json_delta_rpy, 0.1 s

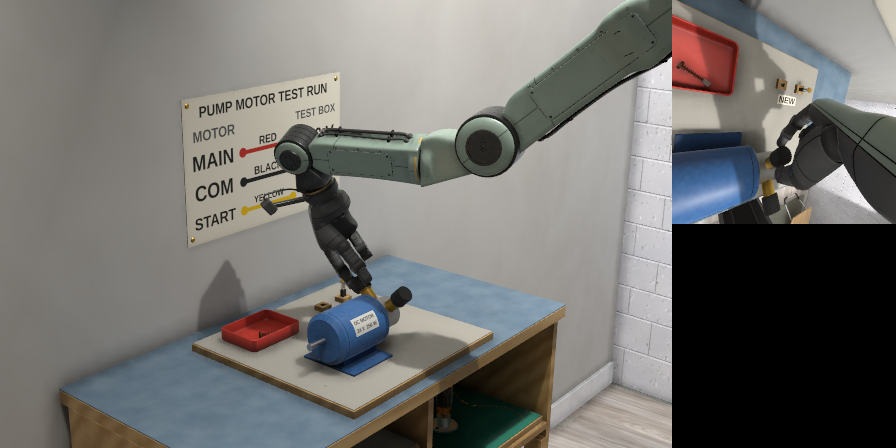R 617 -10 121, -68 18 -71, 36 -76 -54, 16, tips 11 32 149, 29 81 149, 8 54 83, -13 49 75. Base. Camera -63 1484 751, 42 -86 -30, -90 -44 0

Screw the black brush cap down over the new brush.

{"arm": {"grip": 0.02, "thumb": {"thumb_x": -0.4, "thumb_y": 2.8, "thumb_z": 0.2}, "index": {"index_x": 0.7, "index_y": -2.1, "index_z": 0.1}}}
